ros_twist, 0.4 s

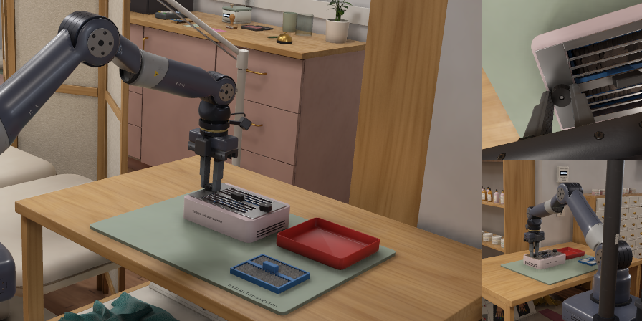R 669 -44 79, 0 0 -100, 15 -99 -1, 24. Camera -476 -1352 688, 65 69 -30, 74 -67 6

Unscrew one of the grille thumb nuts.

twist: {linear: {x: 0.000, y: -0.001, z: 0.000}, angular: {x: -0.02, y: -0.01, z: 2.09}}
gripper: {position: 0.000}
